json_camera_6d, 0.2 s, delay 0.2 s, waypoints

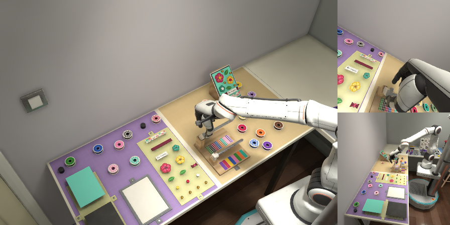R 156 75 1488, 3 69 72, -37 -66 65, 27, tips 21 33 176, 21 100 178, 9 62 105, -14 57 94, -30 55 85. Base. Camera 2147, 0 -64 -77
{"arm": {"position": [0.156, 0.075, 1.488], "rotation": [-0.928, 0.289, -0.235, -0.371, -0.660, 0.654], "gripper": 0.027, "thumb": [0.021, 0.033, 0.176], "index": [0.021, 0.100, 0.178], "middle": [0.009, 0.062, 0.105], "ring": [-0.014, 0.057, 0.094], "little": [-0.030, 0.055, 0.085]}, "base": [0.000, 0.000, 0.000]}

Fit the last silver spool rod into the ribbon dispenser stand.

{"arm": {"position": [0.159, 0.088, 1.481], "rotation": [-0.887, 0.378, -0.264, -0.457, -0.794, 0.400], "gripper": 0.026, "thumb": [0.021, 0.033, 0.177], "index": [0.021, 0.100, 0.178], "middle": [0.009, 0.062, 0.105], "ring": [-0.014, 0.057, 0.093], "little": [-0.030, 0.055, 0.085]}, "base": [0.000, 0.000, 0.000]}
